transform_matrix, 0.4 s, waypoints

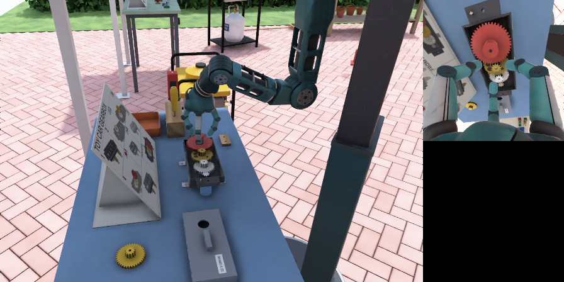R 328 161 157, 0 1 -100, -100 7 1, 51, tips 0 -34 153, 29 17 152, -29 17 152. Base. Camera -162 962 727, 41 -74 -54, -87 -50 1
matrix: -0.070 -0.998 -0.005 0.328 -0.998 0.070 0.005 0.161 -0.005 0.005 -1.000 0.157; gripper: 0.051; thumb: 0.000 -0.034 0.153; index: 0.029 0.017 0.152; middle: -0.029 0.017 0.152
base: 0.000 0.000 0.000

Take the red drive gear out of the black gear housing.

matrix: -0.079 -0.997 0.000 0.348 -0.997 0.079 -0.002 0.129 0.002 0.000 -1.000 0.160; index: 0.030 0.017 0.152; middle: -0.030 0.016 0.152
